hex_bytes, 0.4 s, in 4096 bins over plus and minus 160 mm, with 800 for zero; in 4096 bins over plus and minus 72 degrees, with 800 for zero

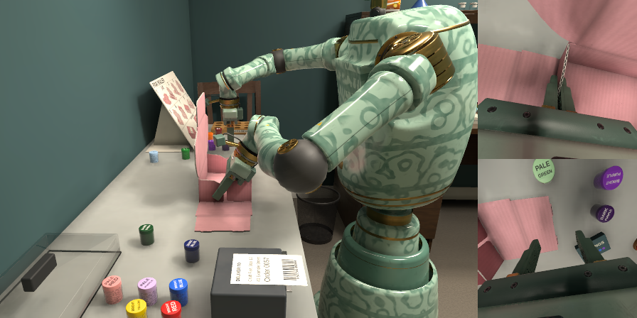R -34 357 1209, 1 100 6, -6 -6 100, 62. L -61 401 851, -57 82 0, 1 0 100, 2. Base. Camera 1207, 0 33 94, 100 1 0

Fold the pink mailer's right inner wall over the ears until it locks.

7FC83A81F8027FF8546F4800800800800800800FFF800800800
